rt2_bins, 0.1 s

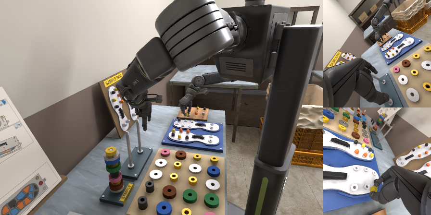R 390 -105 70, 0 -1 -100, 26 96 -1, 5, tips 13 26 104, 14 50 105, 5 37 53, -8 35 48, -18 34 44. L 263 342 238, 0 0 -100, -54 84 0, 38, tips 13 -5 104, 12 -73 105, 5 -36 63, -9 -33 55, -18 -33 50. Base. Camera -195 779 572, 61 -69 -40, -76 -65 -3

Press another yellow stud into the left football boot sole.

0 128 128 125 128 128 128 255 128 128 128 128 128 128 128 128 128 128 128 128 128 129 127 128 128 128 128 128 128 136 128 128 128 128 128 128 128 128 128 128 128 128 128 128 128 128 128 128
